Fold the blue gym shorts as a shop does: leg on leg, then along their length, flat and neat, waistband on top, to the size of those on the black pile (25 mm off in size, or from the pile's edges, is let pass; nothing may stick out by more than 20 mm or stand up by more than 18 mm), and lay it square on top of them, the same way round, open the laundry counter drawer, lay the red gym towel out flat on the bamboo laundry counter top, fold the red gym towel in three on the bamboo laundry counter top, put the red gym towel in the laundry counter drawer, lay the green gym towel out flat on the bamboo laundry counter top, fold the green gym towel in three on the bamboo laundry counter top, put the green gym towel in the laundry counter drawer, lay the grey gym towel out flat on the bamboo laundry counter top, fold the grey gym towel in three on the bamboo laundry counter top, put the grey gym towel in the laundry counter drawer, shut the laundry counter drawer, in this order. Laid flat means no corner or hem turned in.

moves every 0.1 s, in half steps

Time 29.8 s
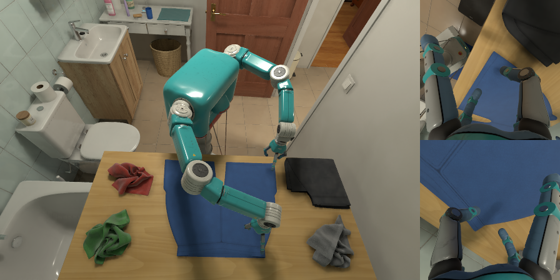C555 R561734299500600501600500507049t500469623i596500609m500531623r404500609e495665326 L594736390500600492597498477049t500532623i595500610m500469623r406500611e594664464

R509542473499510501500 L498536484499478501500
R509540473500510500500 L500534486499480501500
R508536477500510500500 L498532487499480501500
R506532479499508499500 L497528489499482501500
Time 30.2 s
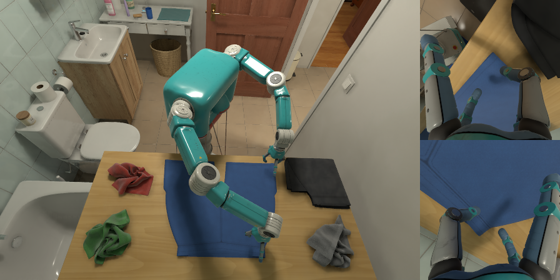C555 R563743293500600500600500499049t500469623i596500609m500531623r404500609e502672328 L594745386499600492600500493049t500532623i595500610m500469623r406500611e591670461

R502518489499506499500 L498516493
hold
R499496501500500500500
hold
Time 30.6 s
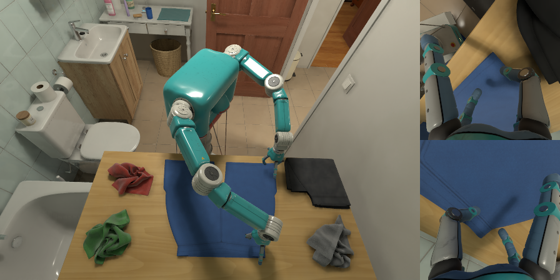C555 R564746291500600500600500497049t500469623i596500609m500531623r404500609e504675329 L594747385499600491600500497049t500532623i595500610m500469623r406500611e589672459

L499496501
hold
hold
R497494500
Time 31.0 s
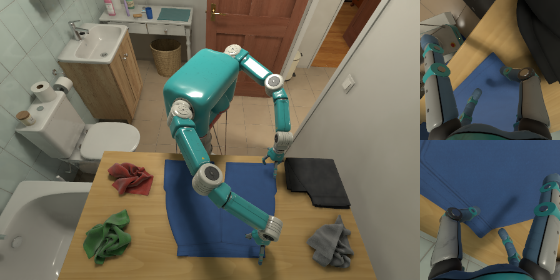C555 R564746291500600500600500497049t500469623i596500609m500531623r404500609e504675329 L594747385499600491600500497049t500532623i595500610m500469623r406500611e590672460

R496494502 L496494502
hold
R499496501
L499496501
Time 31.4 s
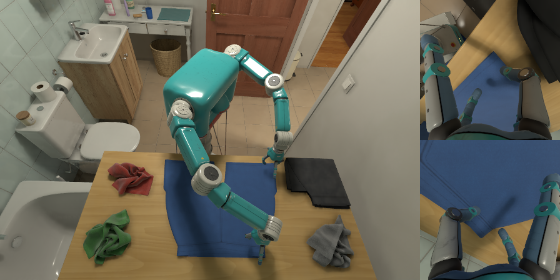C555 R563745291500600500600500497049t500469623i596500609m500531623r404500609e503674329 L594746385500600491600500497049t500532623i595500610m500469623r406500611e590672460

hold
R500498500 L499500501
R503504500 L499506501
R506512500497500500500 L499510501
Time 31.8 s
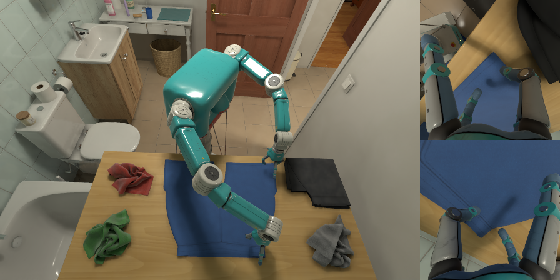C555 R564746291500600500600500497049t500469623i596500609m500531623r404500609e504675329 L594747385499600491600500497049t500532623i595500610m500469623r406500611e590672460

R508514500 L499514501500498500500
R508514500497500500500 L499516501
R508514500497500500500 L499516501
R508514500497500500500 L499512501
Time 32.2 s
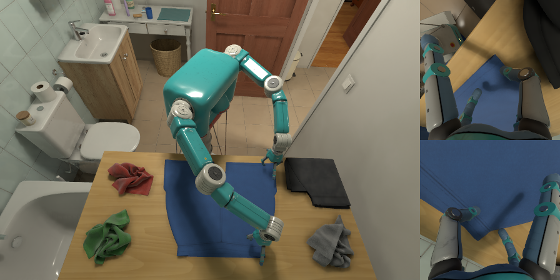C555 R566750291500600498600500497049t500469623i596500609m500531623r404500609e507678331 L594751386499600491600500498049t500532623i595500610m500469623r406500611e589675459

R508514500497498500500 L497510500
R504508498 L499508501
R501502501499500499500 L499504501
hold
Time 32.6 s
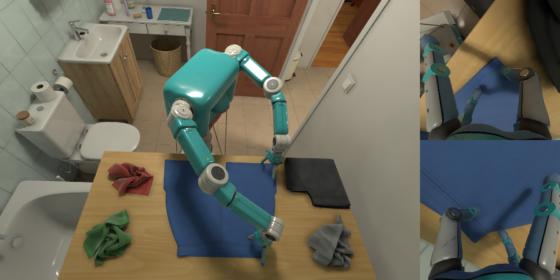C555 R568752291500600497600500498049t500469623i596500609m500531623r404500609e509680332 L594753386499600491600500498049t500532623i595500610m500469623r406500611e589676459

hold
hold
R499498501
R497500500 L497500500
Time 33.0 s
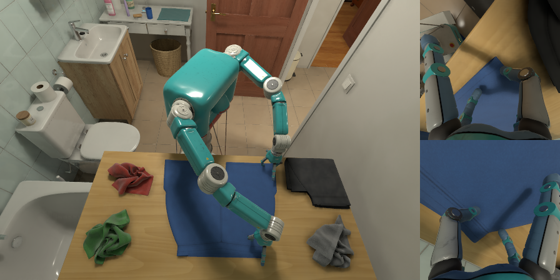C555 R568752291500600497600500498049t500469623i596500609m500531623r404500609e509680332 L594753386499600491600500498049t500532623i595500610m500469623r406500611e589677459

R497502500 L497502500
R500502500 L500502500
R500502500 L500502500
R499502501 L499502501
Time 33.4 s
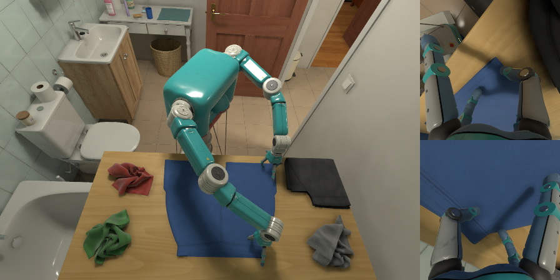C555 R568753290500600497600500498049t500469623i596500609m500531623r404500609e509681332 L594754385499600491600500498049t500532623i595500610m500469623r406500611e588678459

R499502501 L499502501
R499502501 L499502501
R499502501 L500502500
R499502501 L500502500
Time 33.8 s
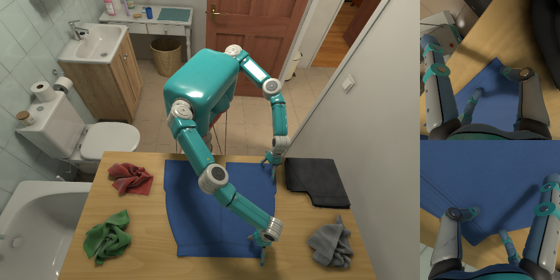C555 R568755290500600497600500498049t500469623i596500609m500531623r404500609e510682332 L594756385499600491600500498050t500532623i595500610m500469623r406500611e588678458

R499504501 L497502500
R499504501 L497502500
R497502500 L499502501m500499500
R497504500m500501500 L499502501
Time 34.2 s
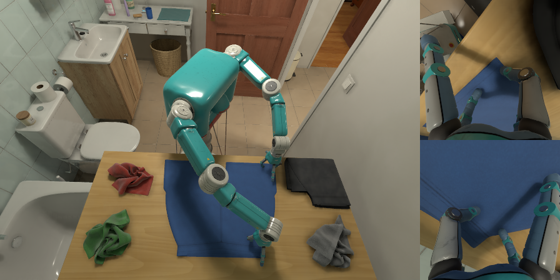C555 R568755290500600496600499498049t500469623i596500609m500531623r404500609e510682332 L594756385499600491600500498049t500532623i595500610m500469623r406500611e587679458

hold
hold
Rt500503500m500497500 Lt500496500m500502501r498500498
Rt500505500m500495500 Lt500495500m500504501
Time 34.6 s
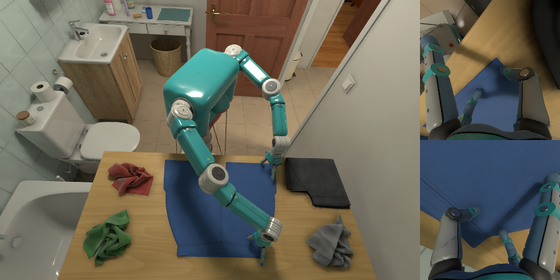C555 R568756290501600496600499497049t500469623i596500609m500531623r404500609e510682332 L594756385499600491600500498049t500531623i595500610m500469623r406500611e587679458

R499504501 Lt500494500
Rt500505500m500495500 L500504500t500494500m500505500
Rt500506500m500495500 Lt500494500m500505500
R500504500 L500502500t500494500i501500499m500505500
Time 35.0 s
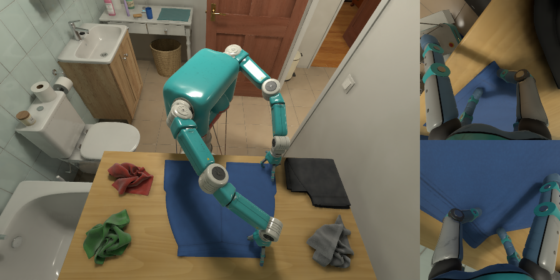C555 R567756290500600496600500497040t500473624i596500609m500526623r404500609e510682333 L593756385499600491600501498039t500524623i595500610m500472623r407500611e587679458

Rt500506499m500495500 Lt500494500m500505500
Rt500506499m500495500 Lt500494500m500505500
Rt500506499 L501504501t500494500m500505500
Rt500505500m500495500 Lt500494500m500505500
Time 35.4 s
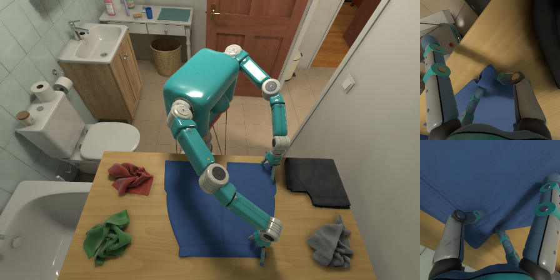C555 R568756290500600496600500497031t500478623i596500609m500522623r404500609e510683333 L593756385499600491600501498028t500517624i594500610m500476623r407500611e587679458

Rt500505500m500495500 Lt500494500m500505500
Rt500505500 Lt500494500m500505500
Rt500506500m500495500 Lt500494500m500505500
Rt500506500m500495500 Lt500494500m500505500
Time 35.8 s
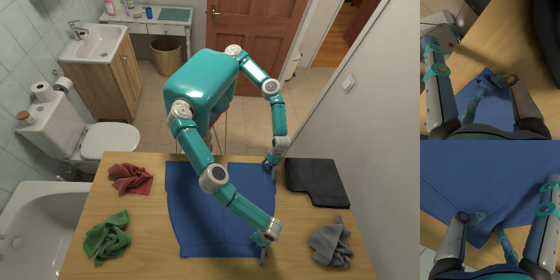C555 R568755290500600496600500497023t500482624i596500609m500518623r404500609e510683333 L594756385499600491600501498017t500510624i594500610m500479623r407500611e587679458

R500502500t500506500m500495500 L499502501t500494500m500505500
Rt500500499m500495500 L499504501t500494499m500501499
R499504499m500494500 Lt500493499m500500499
Rm500494499 Lt500493496m500509496
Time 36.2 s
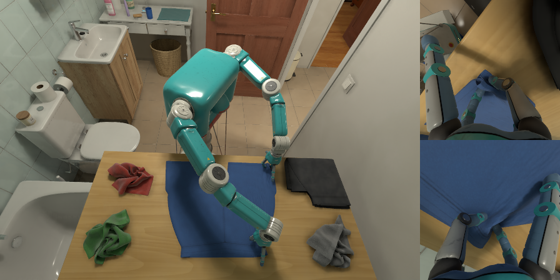C555 R568755290500600497600500498017t500484623i596500609m500514624r404500609e510682333 L594756385499600491600500498012t500505624i594500610m500480623r407500611e587679458

Rm500494500 L499502501t500480485i499500500m500530482r499500499
Rm500494500 Lt500471472i497500502m500543464r502500501
L499502501t500472470i495500504m500542458r504500503
Rm500494500 Lt500473471i495500504r505500504
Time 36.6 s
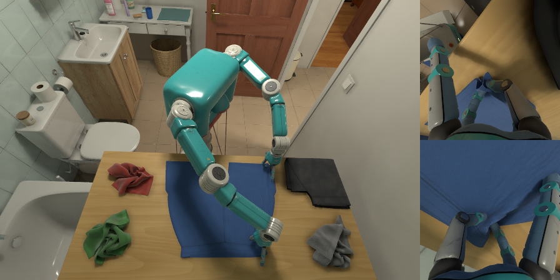C555 R568755290501600497600499498012t500483623i596500609m500508624r404500609e510682333 L594756385499600491600500498000t500499620i589500614m500485621r411500614e587679458

Rm500493501 L499502501i497500502r503500502
R494504500m500493502 Li498500501r502500501
Rt500513494i499500501m500481488r502500501 Li498500501m500541459
Rt500527483i495500504m500466464r505500504 Li497500502r503500502
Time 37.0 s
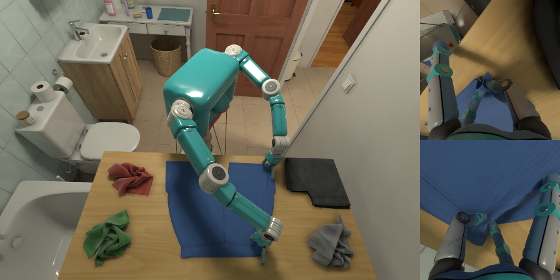C555 R568755290501600496600499498004t500484623i596500609m500501625r405500609e510682333 L594756385499600491600500498000t500499620i585500617m500485621r415500617e587679458

R494506500t500535471m500461440r505500504 L500504500i495500503r505500503
R496502499i495500504m500462444r505500504
Rt500531473i495500504m500461445r505500504 L499502501t500474472i497500501r503500502
R497504500t500530474i495500504r505500504 Li498500501r502500501
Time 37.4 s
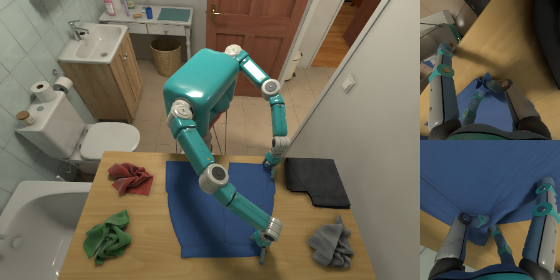C555 R568755290500600497600499498000t500488621i591500613m500502623r410500613e510682333 L594756385499600491600500498000t500499620i581500620m500485621r419500620e587679458

Ri494500504m500460446r506500504 Li498500501
Ri494500504r506500504 Li496500502
Ri494500504r506500503 L499504501i497500501r501500500
Ri494500503r506500503 Lr501500501
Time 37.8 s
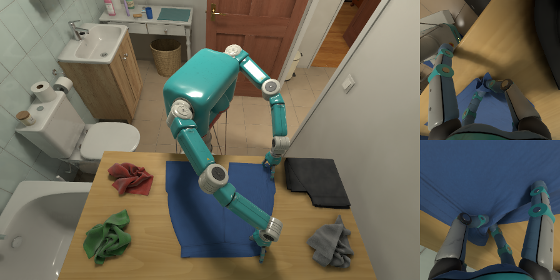C555 R568756290501600496600499498000t500489620i584500617m500502623r417500618e510682332 L594757385499600491600500498000t500499620i580500620m500485621r420500620e587679458

Ri494500503r506500503 Li497500502r502500501
R499504499r505500503 Li495500502
Ri495500502r505500502 Lr500500499
Ri495500502 Li497500501r500500499
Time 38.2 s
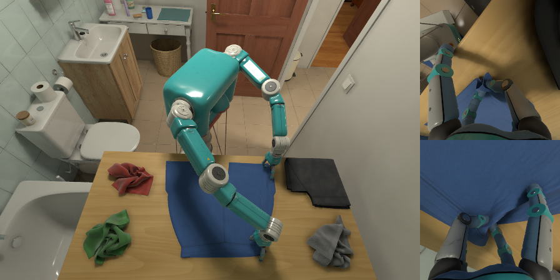C555 R568756290500600497600499498000t500488620i579500620m500502623r423500621e510683333 L594757385499600491600500498000t500499620i579500620m500485621r422500621e587679458

Rr502500501 Li496500502r501500500
Lr503500501
hold
L500502500
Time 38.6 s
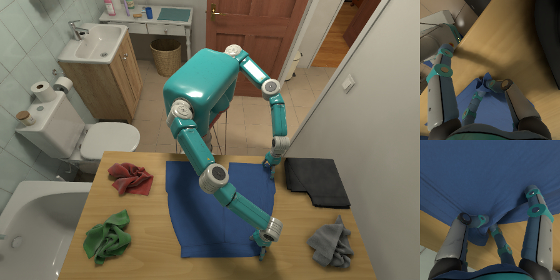C555 R568756290500600497600499498000t500488620i577500621m500502623r425500622e510683333 L594757385499600491600500498000t500499620i579500620m500485621r424500621e587679458

hold
hold
L499504501
hold
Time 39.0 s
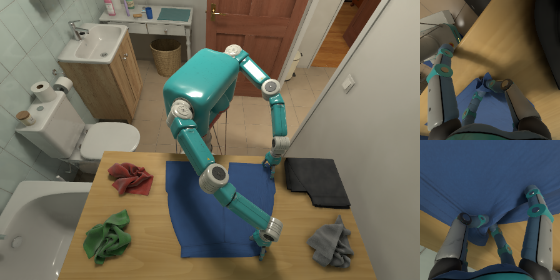C555 R568756290500600497600499498000t500488620i577500621m500502623r425500622e510683333 L594757385499600491600500498000t500499620i579500620m500485621r424500621e587679458

hold
hold
hold
hold
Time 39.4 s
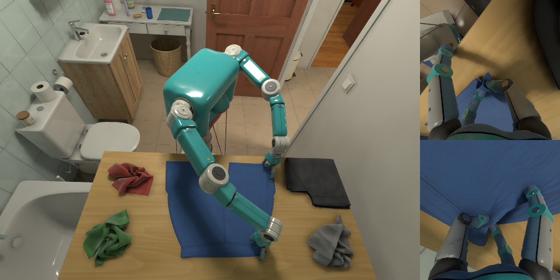C555 R568756290500600497600499498000t500488620i577500621m500502623r425500622e510683333 L594757385499600491600500498000t500499620i579500620m500486621r424500621e587679458

L500502500
hold
L500504500
hold
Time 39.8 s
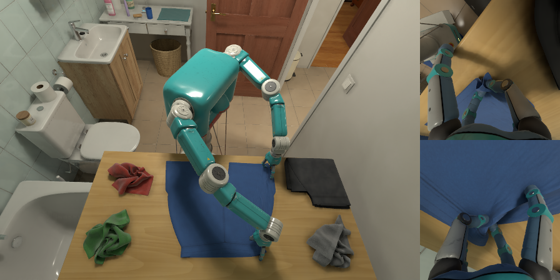C555 R568756290500600497600499498000t500489620i577500621m500502623r425500622e510683333 L594757385499600491600500498000t500499620i579500620m500485621r424500621e587679458

hold
R497496500499500501500 L497490500499500499500
R496488502496500502500 L497476500496500499500
R493480502 L494464500t500475475i496500502m500539464r501500501
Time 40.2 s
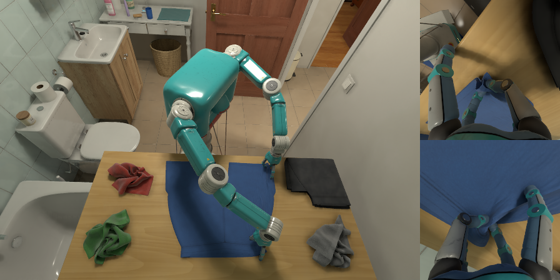C555 R568755291500600496600500498000t500489620i576500621m500502623r425500622e509681332 L593755385500600490600500498000t500499620i577500621m500486621r424500621e589677459

R493474502496500502500 L493456502494502500500t500479481i496500502m500535472r503500502
R493470502494500500500 L490454502493502499500t500484487i495500502m500529481r505500502
R493470502494502500500 L490452502493500499500t500487491i497500501m500524486r503500501
R490470502494502500500 L486450500494500500500t500486490i499500500m500524485r501500500
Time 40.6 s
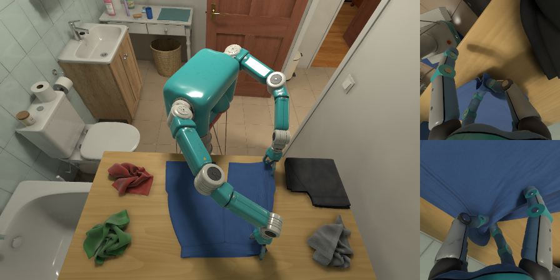C555 R566750291499600492600501497000t500489620i576500621m500502623r425500622e505677330 L592745385500599485600499497000t500500620i572500623m500486621r428500623e592669462

R487468502492500500500 L483448501494500500500t500485489i502500499m500525484r498500499
R487468502490500499500 L479448502494500500500t500484488m500526483r497500499
R486468503492500500500 L477448504494500500500t500484487m500527482
R484470502492500500500 L475452504494500500500t500483486i502500499m500528480
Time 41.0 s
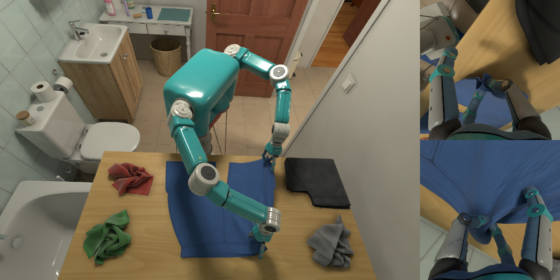C555 R564743291499599486600500497000t500489620i575500621m500502623r425500622e500671327 L588735385500598481600499497000t500500621i574500622m500486621r426500622e594661464

R482470502490500502500 L473454502494500503500
R482472502489500500500 L472456501494500503500t500482485m500529479
R482472502490500499500 L470456502494500503500m500530478
R479474502492500500500 L469460504496500504500t500481484m500531477
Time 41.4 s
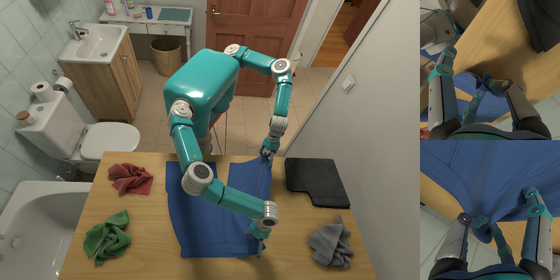C555 R560738291499598478600500497000t500489620i575500621m500502623r425500622e494666326 L582726385499597477600501497000t500500620i575500622m500486621r425500622e595654467

R476474502490500502500e476476497 L468462502496500504500t500480483m500531476
R476476502492500500500e474472498 L468466502497502503500t500480482m500532475
R477478504492500500500e474478498 L470468502496502502500t500479482m500533474
R479482502492500500500 L470472502496500502500t500479481m500534473
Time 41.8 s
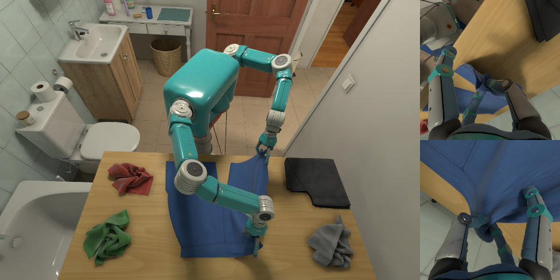C555 R555733291499596472600501497000t500489620i575500621m500502623r425500622e488661325 L575718385496597474600503496000t500500620i575500622m500486621r425500622e594649468

R482484502494500500500 L473476502497500503500t500478480m500534471
R489488500 L483486501m500535470
R494494500 Lt500477479
L499498501t500477478m500536468
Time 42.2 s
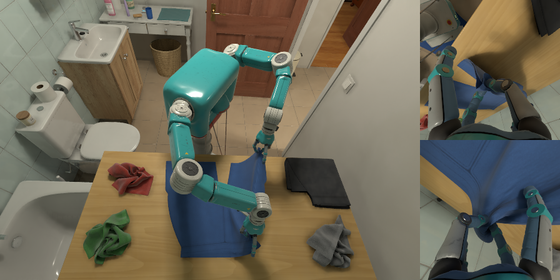C555 R553731291499595469600500497000t500489620i575500621m500502623r425500622e485659324 L572716385495596473600504497000t500500620i575500622m500486621r425500622e593647468

Lt500476477m500537467
Lm500537466
Lt500475476m500538465
Lt500475475m500538464
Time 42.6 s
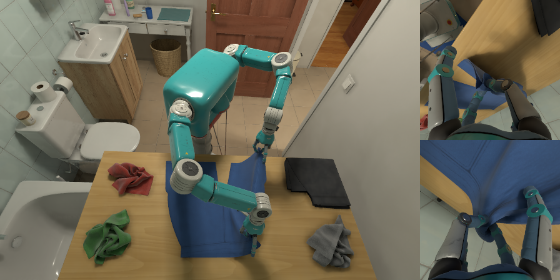C555 R553731291499595469600501497000t500489620i575500621m500502623r425500622e485659324 L572716385495596473600504496000t500499620i575500622m500486621r425500622e594647468

Lt500474474m500539463
Lm500539462
Lt500474473m500540461
R497496500497500500500 L497494503499500501500t500473472m500540459
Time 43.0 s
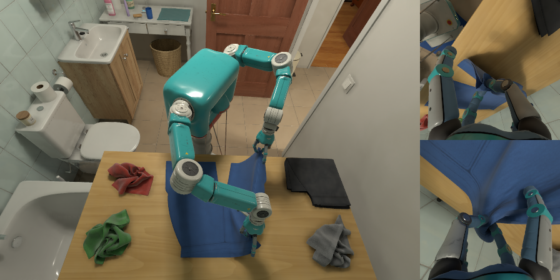C555 R553731291499595469600501497000t500489620i575500621m500502623r425500622e485659324 L572716385495596473600504496000t500499620i575500622m500486621r425500622e594647468

R493492502493500499500 L492490503494500503500
R486488503489500500500 L489488503492500506500
R482486502486500500500 L486486503490500507500
R480484501486500500500 L483484503489502509500
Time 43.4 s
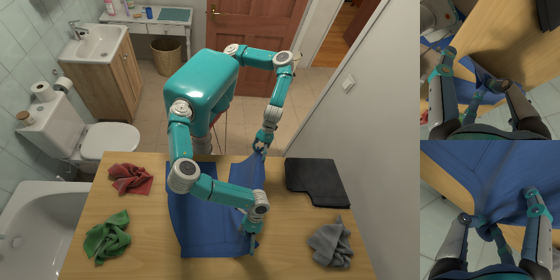C555 R551730291499593463600500497000t500489620i575500621m500502623r425500622e483658324 L570714386491594468600508496000t500499620i575500622m500486621r425500622e596647470

R479484502486500500500 L483484503488502507500
R480486503486500500500 L486484503488500507500
R483488503487500499500 L486486503490500507500
R487490502490500499500 L489488503493502507500
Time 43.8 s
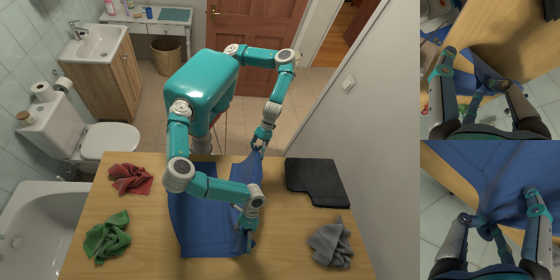C555 R547727292499588453600500497000t500489620i575500621m500502623r425500622e478656324 L567711386485591461599514495000t500499620i575500622m500486621r425500622e598646474

hold
R497496500
hold
hold
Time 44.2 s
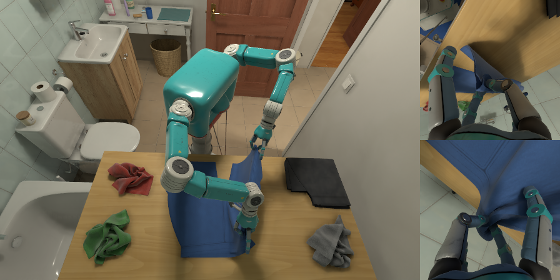C555 R546727292499588452600500497000t500489620i575500621m500502623r425500622e478656324 L566711386483590459599515494000t500499620i575500622m500486621r425500622e599647474

hold
R500496500
R501498501 B500500498
R504498501 L500496503499498499500 B499500496
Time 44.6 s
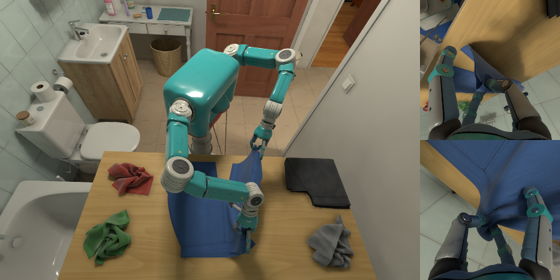C555 R546727292499588452600500497000t500489620i575500621m500502623r425500622e478656324 L566711386483590460599515494000t500499620i575500622m500486621r425500622e599647474

R504498501 L503496503 B499500493
R504496501499498501500 L503496506 B499500490
R509496503 L504496504500498500500 B499500487
R516496504499498499500 L506496505 B499499486
